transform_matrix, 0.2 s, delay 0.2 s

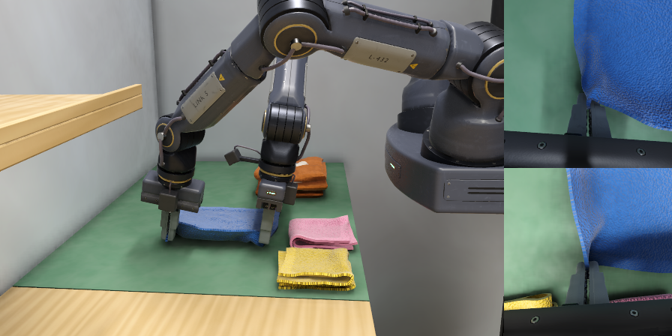R 428 143 806, 17 0 -99, -1 -100 0, 3. L 620 144 808, 21 -20 -96, -98 -3 -21, 3. Base. Camera 336 1107 1192, 11 -96 -25, -99 -11 -2
right matrix: 0.985 -0.012 0.172 0.428 -0.012 -1.000 0.000 0.143 0.172 -0.002 -0.985 0.806; gripper: 0.003
left matrix: -0.018 -0.978 0.210 0.620 -0.979 -0.025 -0.200 0.144 0.201 -0.209 -0.957 0.808; gripper: 0.003
base: 0.000 0.000 0.000

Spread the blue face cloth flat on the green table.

right matrix: 0.985 -0.011 0.172 0.428 -0.011 -1.000 0.000 0.141 0.172 -0.002 -0.985 0.806; gripper: 0.018
left matrix: -0.020 -0.978 0.209 0.621 -0.980 -0.023 -0.200 0.142 0.200 -0.209 -0.957 0.809; gripper: 0.013
